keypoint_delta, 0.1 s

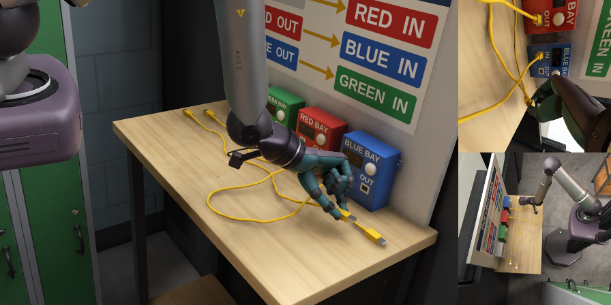R 225 480 679, 52 72 -47, 67 0 74, 2, tips 15 34 124, 16 59 125, 7 44 65, -10 41 57, -21 41 52. Base. Camera 1413, 3 48 88, 100 -5 0

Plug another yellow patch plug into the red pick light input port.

R482485496524501530512501527t504530486i506470485m500501498r499500499l500501499 B500500500
